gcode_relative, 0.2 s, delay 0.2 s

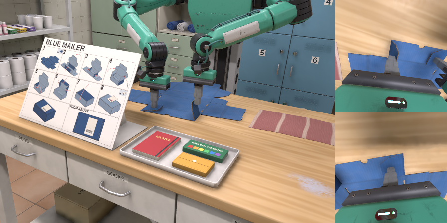R 682 -74 20, 0 0 -100, 4 -100 0, 0. L 674 100 66, 0 1 -100, 3 -100 -1, 0. Base. Camera 1708 420 468, -85 -36 -39, -41 91 4

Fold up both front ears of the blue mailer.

T1 G91 G1 X-0.2 Y-0.4 Z0.2
T2 G91 G1 X0.3 Y-8.3 Z-23.2
